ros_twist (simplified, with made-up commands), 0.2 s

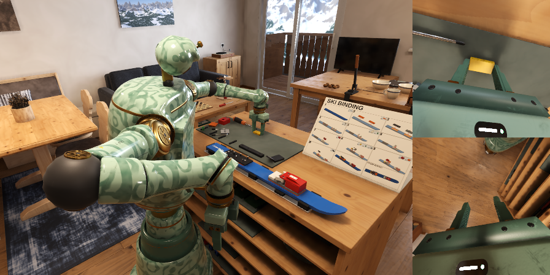R 282 -371 129, 0 0 -100, 17 98 0, 54. L 446 513 25, -1 -1 -100, 70 -72 0, 52. Base. Camera 321 -848 653, -12 89 -44, 99 11 -4

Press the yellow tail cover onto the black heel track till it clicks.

right_twist: {linear: {x: 0.000, y: 0.000, z: 0.000}, angular: {x: 0.00, y: 0.00, z: 0.00}}
right_gripper: {position: 0.054}
left_twist: {linear: {x: -0.001, y: -0.001, z: 0.081}, angular: {x: 0.00, y: 0.00, z: 0.00}}
left_gripper: {position: 0.041}
cmd_vel: {linear: {x: 0.000, y: 0.000}, angular: {z: 0.00}}
